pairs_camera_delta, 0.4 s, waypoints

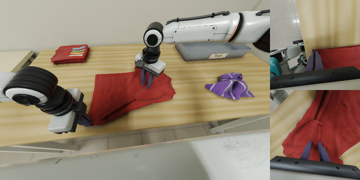R 63 -31 515, 0 58 81, -75 -54 38, 29. L -203 142 397, 0 58 81, -12 -81 58, 5. Base. Head -7 54. Camera 429, 0 -58 -81

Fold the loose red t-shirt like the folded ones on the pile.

R: position x=+0 y=+6 z=+8 rotation rx=+0.0 ry=+0.0 rz=+0.1 | L: rotation rx=+0.0 ry=-0.1 rz=-0.1 grip=+2 | base forward=+0 left=+0 turn_left=+0.0 | head pan=+0.2 tilt=-0.1
